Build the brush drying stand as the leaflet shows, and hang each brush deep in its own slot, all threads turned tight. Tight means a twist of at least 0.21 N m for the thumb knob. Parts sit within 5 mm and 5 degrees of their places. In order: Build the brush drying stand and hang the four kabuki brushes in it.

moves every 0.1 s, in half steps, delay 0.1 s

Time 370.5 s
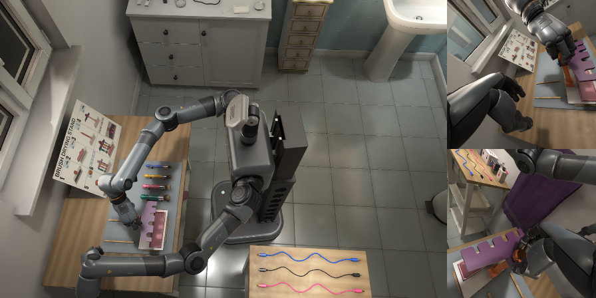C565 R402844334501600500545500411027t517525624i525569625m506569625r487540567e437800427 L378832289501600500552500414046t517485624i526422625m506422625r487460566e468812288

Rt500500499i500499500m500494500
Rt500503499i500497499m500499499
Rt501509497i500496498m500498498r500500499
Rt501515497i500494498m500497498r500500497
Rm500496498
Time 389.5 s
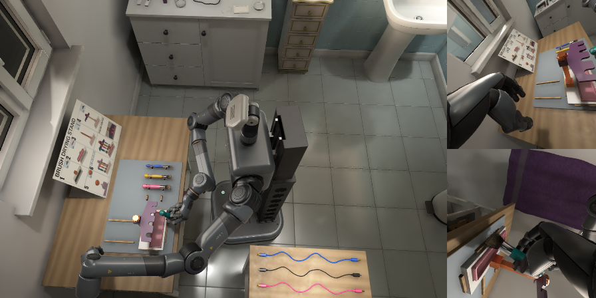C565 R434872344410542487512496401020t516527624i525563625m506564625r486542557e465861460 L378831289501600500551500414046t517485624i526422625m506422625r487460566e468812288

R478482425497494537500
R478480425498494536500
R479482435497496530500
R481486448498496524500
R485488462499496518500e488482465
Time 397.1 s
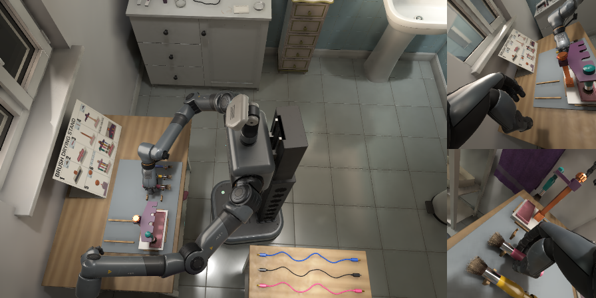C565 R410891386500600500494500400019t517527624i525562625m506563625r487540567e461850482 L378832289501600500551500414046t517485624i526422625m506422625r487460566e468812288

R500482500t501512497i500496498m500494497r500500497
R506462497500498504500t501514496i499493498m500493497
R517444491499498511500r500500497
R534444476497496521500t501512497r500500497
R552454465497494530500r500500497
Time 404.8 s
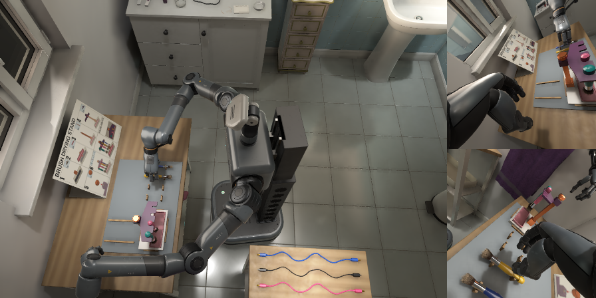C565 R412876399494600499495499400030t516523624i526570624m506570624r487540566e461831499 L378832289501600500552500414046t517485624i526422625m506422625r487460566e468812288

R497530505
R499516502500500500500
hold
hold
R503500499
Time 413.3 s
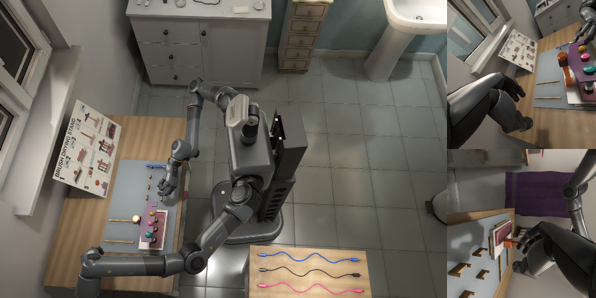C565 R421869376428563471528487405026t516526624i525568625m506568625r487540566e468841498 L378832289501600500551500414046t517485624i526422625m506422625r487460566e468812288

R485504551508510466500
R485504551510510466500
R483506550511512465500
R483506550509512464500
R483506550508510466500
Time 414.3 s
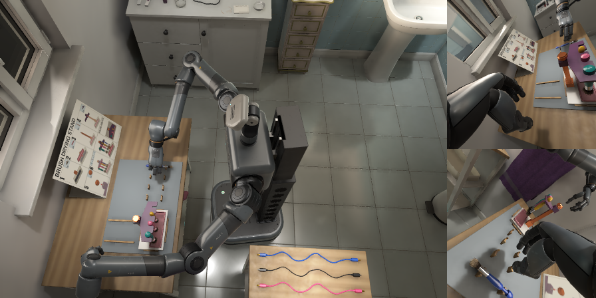C565 R414873404476597493501493400026t516526624i525568625m506568625r487540566e463804507 L378831289501600500551500414046t517485624i526422625m506422625r487460566e468812288

R488526541508510470500
R492538530506508478500
R496540516502504488500
R499532506
R501518503501500498500
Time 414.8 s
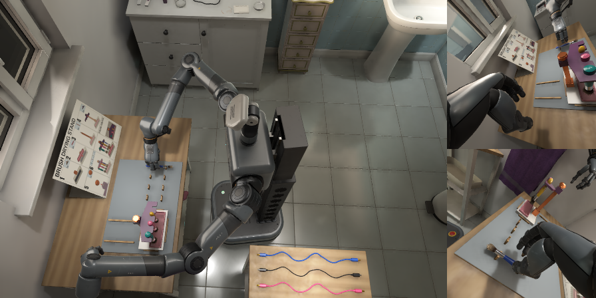C565 R412880414499600499493499400026t516526624i525568625m506568625r487540566e462804506 L378832289501600500551500414046t517485624i526422625m506422625r487460566e468812288

hold
R500500500
hold
R500502500
R500512500500502500500
R498524499
R498528499502502501500
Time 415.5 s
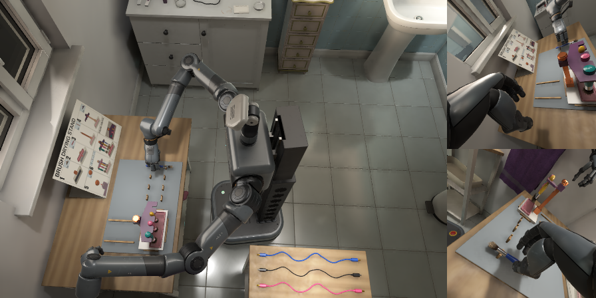C565 R412883415500600500493500400026t516526624i525568625m506568625r487540566e461806506 L378832289501600500551500414046t517485624i526422625m506422625r487460566e468812288

R500528500t500503500i500498500m500496500
R500522500t500505500i500496500m500494500
R500514500i500496500
Rt500505500i500495500m500494500
R502504501t500504500i500495500m500494500
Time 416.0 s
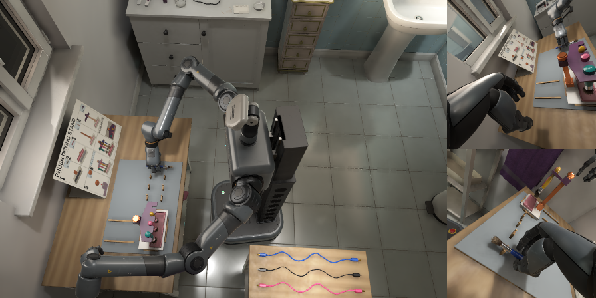C565 R412890414500600500492500400018t516530624i525565625m506563625r487540566e460809505 L378832289501600500551500414046t517485624i526422625m506422625r487460566e468812288

Rt500504500i500495500m500494500
Ri500495500m500499499
R500500500t501500500i500495500
Ri500495500
Rt501505499i500499499m500496499
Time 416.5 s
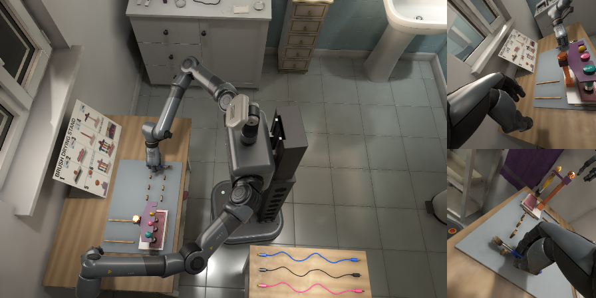C565 R412891414500600500492500400010t516532624i525559625m506559625r487540566e460809505 L378832289501600500551500414046t517485624i526422625m506422625r487460566e468812288

Rt501511497i500498498m500494498r500500498
R500494500t501516495i500496497m500492497r500500497
R500484500i500494498
R499464497497498505500r500500497
R501446494495494513500t501513496r500500497
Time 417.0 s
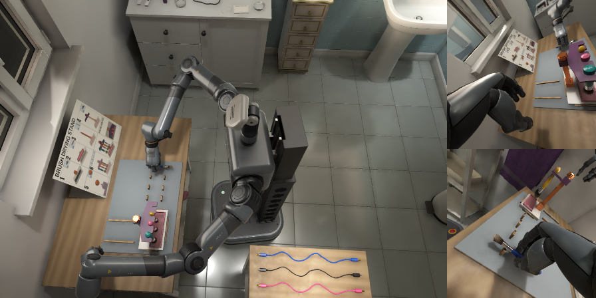C565 R412889414500600500492500400008t517534623i525559624m506559625r487540564e460808505 L378832289501600500551500414046t517485624i526422625m506422625r487460566e468812288

R501444489493490521500e514468512
R500450484490488526500r500500497e515474513
R498462483488488530500
R497470485489486531500
R497476485489486531500r500501498
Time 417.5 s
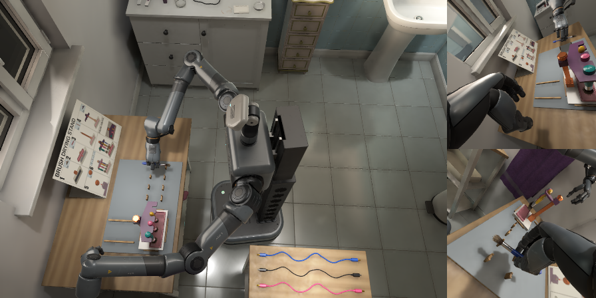C565 R411877411482598493500493400008t517534623i525558624m506559625r487540560e465802509 L378832289501600500551500414046t517485624i526422625m506422625r487460566e468812288

R498480483488486530500
R498482483488486530500
R498484483488486530500r500501499
R498484483487488532500
R498484483488488533500
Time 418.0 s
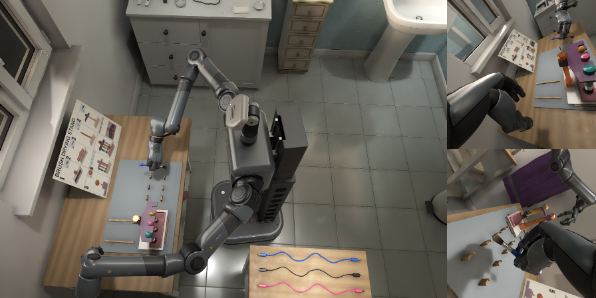C565 R409870406457588479517485402008t517534623i525558624m506559625r487541558e469803511 L378831289501600500551500414046t517485624i526422625m506422625r487460566e468812288

R499486481489486531500
R501486478488486530500
R503488474487486532500
R505490471488486533500
R508490466489486531500
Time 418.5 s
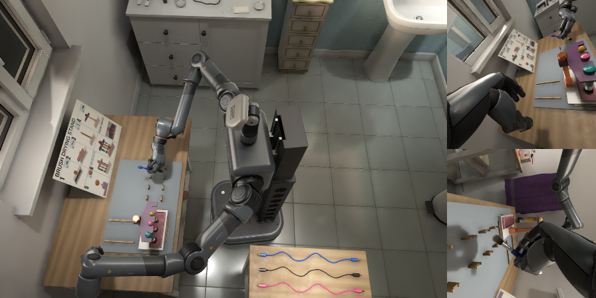C565 R408866400437569464534483408008t517534623i525558624m506559625r487542557e472811513 L378832289501600500551500414046t517485624i526422625m506422625r487460566e468812288

R508492461488488530500
R511494456487488532500
R517494450488488533500
R522496441489486531500
R526498434488486530500
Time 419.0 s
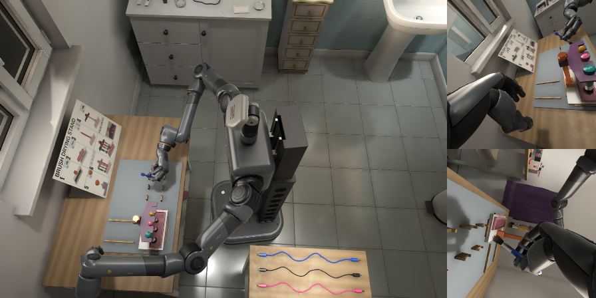C565 R411863387425541448552487415008t517534623i525558624m506559625r487542557e474829509 L378832289501600500551500414046t517485624i526422625m506422625r487460566e468812288

R532502424488486530500
R537506415488488530500
R541506413489488528500
R542508414491490525500
R537510422494492519500
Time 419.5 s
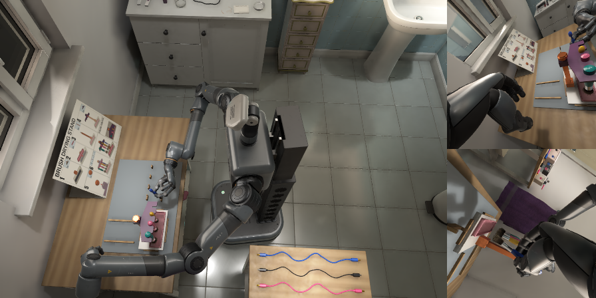C565 R419862368424516436563493423008t517534623i525558624m506559625r487542557e475850496 L378832289501600500551500414046t517485624i526422625m506422625r487460566e468812288

R530508439497494514500
R523506456497494510500t500513496r500501499
R517504470496496507500
R508502486
R502500497
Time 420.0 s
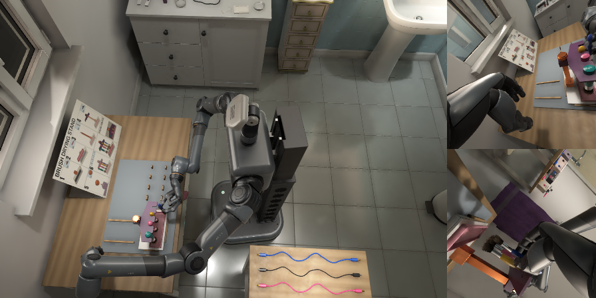C565 R427864350428501431569500428008t516534623i525558624m506559625r486543557e476861483 L378832289501600500552500414046t517485624i526422625m506422625r487460566e468812288

hold
hold
R493500501
R483500502501500503500
R476500502
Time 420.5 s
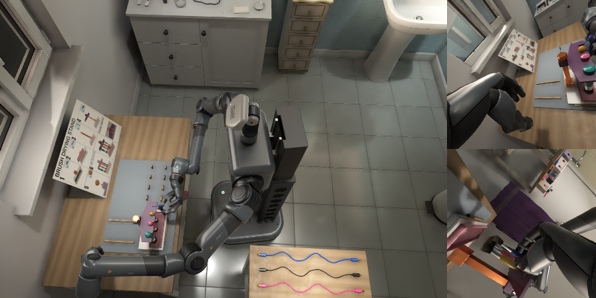C565 R427864349428500431569500428008t516534623i525558624m506559625r486543556e475861482 L378831289501600500551500414046t517485624i526422625m506422625r487460566e468812288

R474500501
R476502502
R480500503
R485500503
R490502501
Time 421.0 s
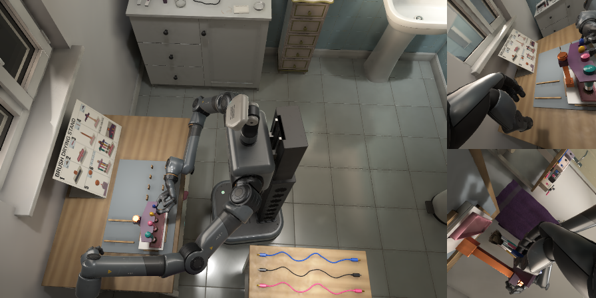C565 R421864349428499431569501428008t516534623i525558624m506559625r486543556e471858482 L378832289501600500551500414046t517485624i526422625m506422625r487460566e468812288

R495502501
Rt500510497i500495498m500495498
R500502500t500503499i500498499m500498499
Rt500499500i500501500m500501500
Rt500499500i500502500m500501500
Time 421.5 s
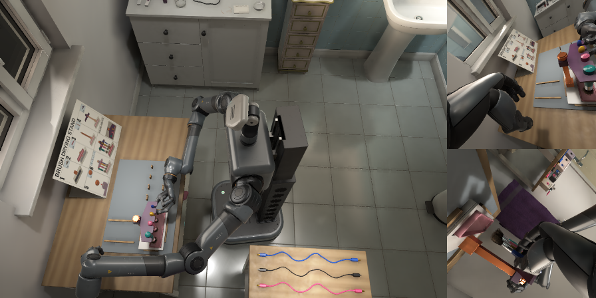C565 R419865350428499431569501428009t516533624i525558624m506559625r486543556e470857482 L378832289501600500551500414046t517485624i526422625m506422625r487460566e468812288

Rt500499500i500502500m500502500
Rt500498500i500503500m500502500
R502500501t500495500i500505501m500506500r500499502
R504500505m500505500r500499505
R510500510t501497500i500503500r500499505
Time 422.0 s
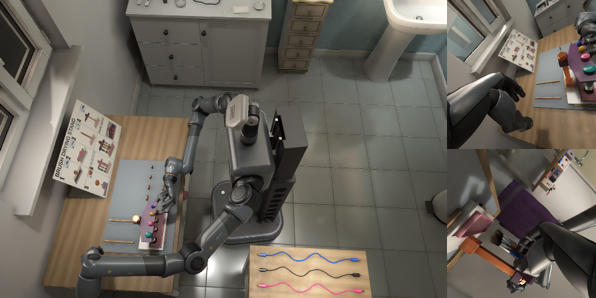C565 R419865350428499431569501428015t516530624i525562624m506563625r486543557e470857482 L378832289501600500551500414046t517485624i526422625m506422625r487460566e468812288

R524500518m500501500r500499505
R535498527t501500500r500499505
R542500543r500499504
R544500560t500498500i500503500m500502499r500499503
R534500561t500492500i501508500m500508499r500499502
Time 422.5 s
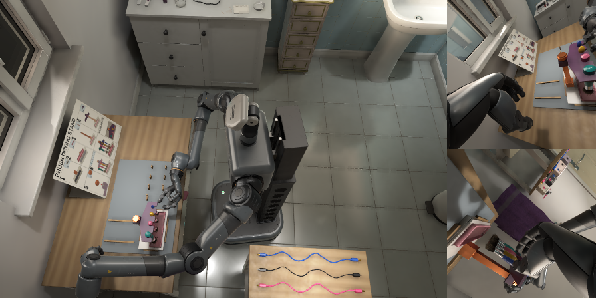C565 R428865358428499431569501428022t517528624i525565625m506566625r487541565e477857489 L378832289501600500551500414046t517485624i526422625m506422625r487460566e468812288

R522500554t500491500i501509500m500509500
R512500539
R506500526
R504500514
R502500504
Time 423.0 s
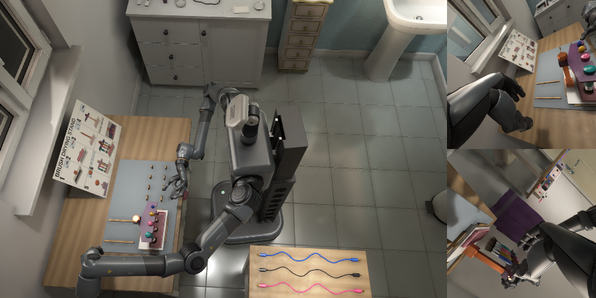C565 R433865369428499431569501428039t517519624i526574625m506575625r487540567e485852500 L378832289501600500551500414046t517485624i526422625m506422625r487460566e468812288

hold
hold
hold
hold
hold
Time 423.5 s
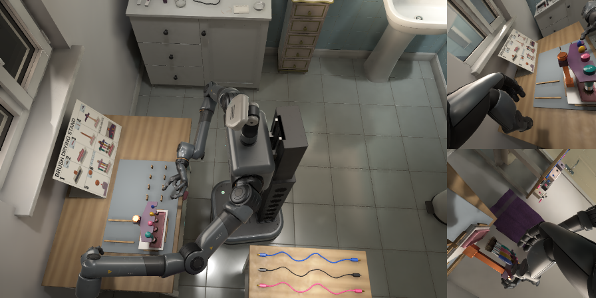C565 R433865369428499431569501428040t517519624i526575625m506575625r487540567e485852501 L378832289501600500551500414046t517485624i526422625m506422625r487460566e468812288

hold
hold
hold
hold
hold
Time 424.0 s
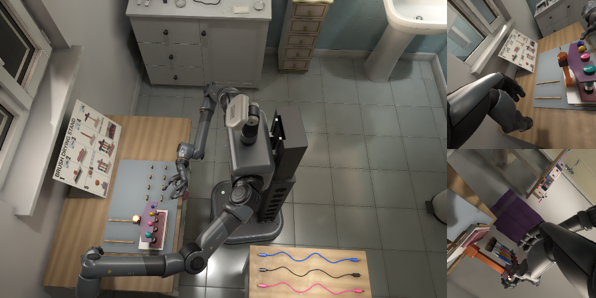C565 R433865369428499431569501428040t517519624i526575625m506575625r487540567e485852501 L378831289501600500551500414046t517485624i526422625m506422625r487460566e468812288

done
